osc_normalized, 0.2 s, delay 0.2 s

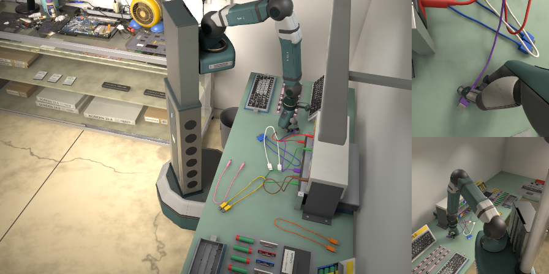R 343 -344 9, 60 5 -80, -80 -7 -60, 0, tips 49 45 119, 21 46 119, 6 41 64. Base. Camera -495 -1496 1255, 24 68 -69, 95 -33 0

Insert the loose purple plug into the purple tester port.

[-0.041, -0.040, 0.223, 0.001, 0.001, -0.070, 1.00, 0.000, 0.000, 0.000, 0.000, 0.000, 0.000, 0.000, 0.000, 0.000, 0.000, 0.000, 0.000]
